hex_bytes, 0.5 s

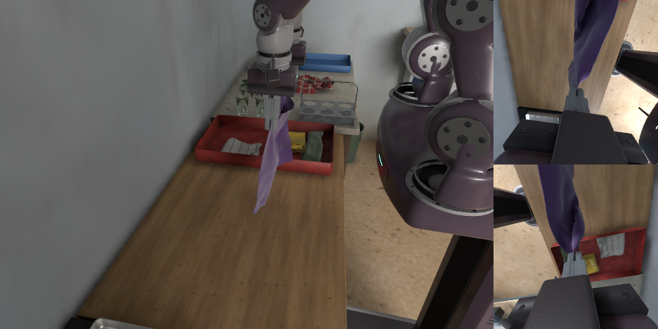R 98 338 876, 2 100 -1, -97 2 25, 3. L 49 336 680, 0 100 1, 97 1 -26, 3. Base. Camera 1419, -1 55 84, 100 2 0

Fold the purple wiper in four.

800800800800800800FF4800800800800800800FFF800800800
